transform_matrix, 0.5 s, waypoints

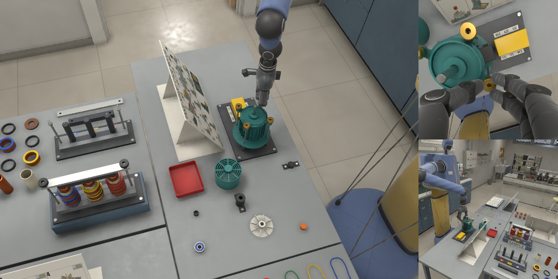R 584 -391 197, -1 -2 -100, -39 -92 2, 9, tips 0 -18 176, 15 14 178, -15 13 177. Base. Camera 1033 484 1357, -15 -54 -83, -96 27 0
matrix: 0.923 -0.385 -0.015 0.584 -0.386 -0.923 -0.018 -0.391 -0.007 0.022 -1.000 0.197; gripper: 0.009; thumb: 0.000 -0.018 0.176; index: 0.015 0.014 0.178; middle: -0.015 0.013 0.177
base: 0.000 0.000 0.000

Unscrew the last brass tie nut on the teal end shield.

matrix: 0.835 0.550 0.006 0.582 0.550 -0.835 -0.012 -0.392 -0.001 0.014 -1.000 0.195; gripper: 0.000; thumb: 0.000 -0.014 0.175; index: 0.015 0.008 0.176; middle: -0.015 0.011 0.177
